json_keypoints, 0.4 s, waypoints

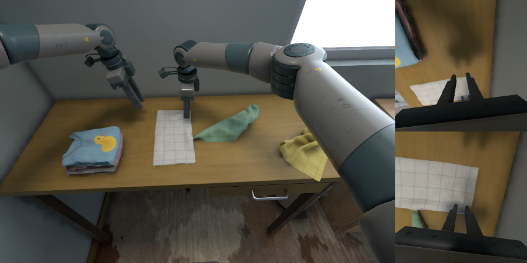R 732 13 855, 0 5 -100, 100 0 0, 23. L 730 194 921, 0 -25 -97, 100 0 0, 30. Base. Head -3 49. Camera 135 -3 1419, 65 -3 -75, -5 -100 0
{"right": {"points": [732.2, 7.0, 974.3, 710.4, 13.0, 854.5, 753.5, 13.0, 854.5]}, "left": {"points": [730.2, 223.7, 1037.5, 755.1, 194.1, 921.1, 704.7, 194.0, 921.3]}, "base": [0.0, 0.0, 0.000], "head": [-0.050, 0.851]}

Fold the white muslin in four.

{"right": {"points": [727.0, 6.9, 973.3, 709.1, 12.7, 853.5, 743.6, 12.8, 853.3]}, "left": {"points": [730.4, 223.8, 1037.3, 755.3, 194.1, 920.9, 704.9, 194.1, 921.1]}}
